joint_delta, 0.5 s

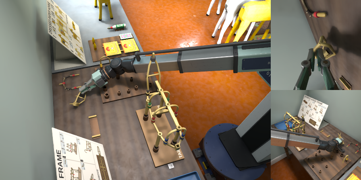R joints 31 69 202 202 79 -38 15, 944 -386 43, 91 15 -39, -42 28 -86, 5. Torso joints 694. Base. Camera 884 317 884, -20 -59 -79, -96 29 3

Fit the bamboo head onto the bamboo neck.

R536528477477510374534495
